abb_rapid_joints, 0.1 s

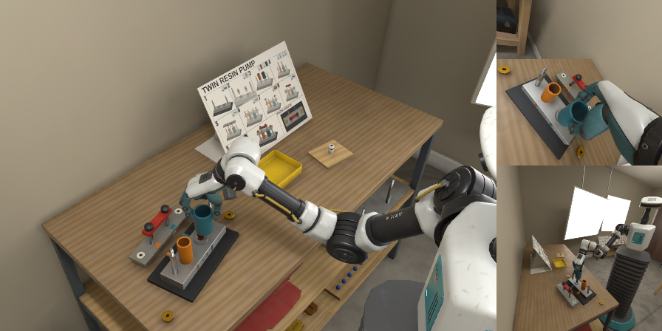R joints 30 17 96 21 -88 -4, 570 -313 146, 1 0 -100, 99 12 1, 43, tips 15 17 124, 24 75 125, 6 75 125, -10 40 61, -21 40 55. Torso joints 383. Base. Camera 258 480 1061, 17 -73 -66, -97 -23 0
MoveAbsJ [30.3,16.8,96.0,20.7,-87.6,-4.1], vmax, fine, tool0;
g_MoveTo 43.5;
Set_thumb [15.1,16.7,124.1];
Set_index [23.5,75.2,125.5];
Set_middle [6.5,75.3,125.1];
Set_ring [-10.0,39.9,60.7];
Set_little [-21.1,39.9,54.7];
Set_torso [383.5];
Set_base [0.0,0.0,0.0];

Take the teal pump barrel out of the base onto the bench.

MoveAbsJ [21.3,22.5,108.7,25.7,-90.0,1.5], vmax, fine, tool0;
g_MoveTo 28.5;
Set_thumb [15.3,25.5,122.7];
Set_index [23.2,70.5,124.5];
Set_middle [6.4,69.9,123.8];
Set_ring [-10.0,40.5,58.0];
Set_little [-21.1,40.3,53.0];
Set_base [0.1,0.0,0.0];
